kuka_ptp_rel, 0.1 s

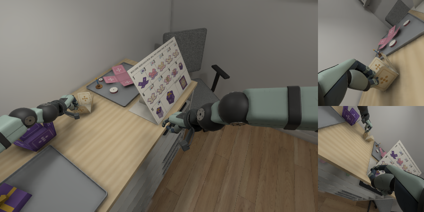R joints 130 25 59 121 37 5 -39, 447 -10 153, 1 0 -100, 70 71 0, 0, tips 28 66 79, 24 93 102, 5 34 54, -8 31 49. L joints 66 77 106 91 24 25 -82, 594 479 74, 35 10 -93, -91 -19 -36, 0, tips 13 -32 104, 20 -42 105, 5 -41 106, -8 -36 47. Torso joints 737. Base. Camera 135 12 611, 69 8 -72, 12 -99 0

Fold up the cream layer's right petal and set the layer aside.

L: PTP_REL {A1 0.36, A2 -0.58, A3 0.07, A4 -0.65, A5 1.34, A6 -0.02, A7 0.61}
L: GRIP(0.4)
